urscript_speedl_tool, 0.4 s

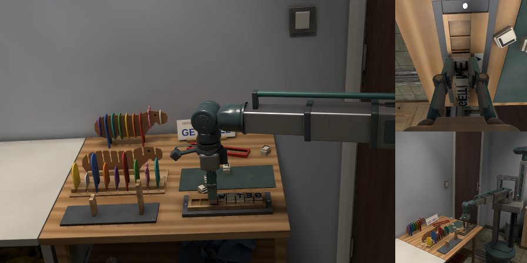R -20 831 1282, 0 100 0, 4 0 100, 24. Camera 891, -3 45 89, 100 7 0

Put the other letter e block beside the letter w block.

speedl(in_tool([0.002, 0.000, 0.019, 0.00, 0.00, 0.00]), a=5)
rq_move(255)
